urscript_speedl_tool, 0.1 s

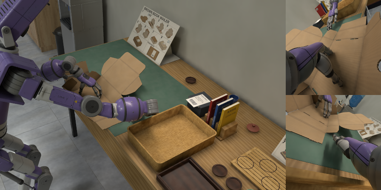R 21 1094 1205, -2 100 7, -33 -7 94, 30, tips 56 104 74, 27 143 97, 4 154 102, -17 145 97. L -271 1076 1402, 3 100 -1, -99 3 17, 96, tips 15 13 123, 21 -106 124, 4 -106 125, -13 -107 122. Base. Camera 1894, 2 60 80, 100 -4 0

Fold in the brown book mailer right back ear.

speedl(in_tool([0.046, 0.083, 0.015, 0.00, 0.00, 0.00]), a=5) # right
rq_move(177) # right
set_thumb([0.000, 0.000, 0.000]) # right
set_index([0.000, 0.000, 0.000]) # right
set_middle([0.000, 0.000, 0.000]) # right
set_ring([0.000, 0.000, 0.000]) # right
speedl(in_tool([0.000, 0.000, 0.000, 0.00, 0.00, 0.00]), a=5) # left
rq_move(0) # left
set_thumb([0.000, 0.000, 0.000]) # left
set_index([0.000, 0.000, 0.000]) # left
set_middle([0.000, 0.000, 0.000]) # left
set_ring([0.000, 0.000, 0.000]) # left
set_base([0.000, 0.000, 0.00])
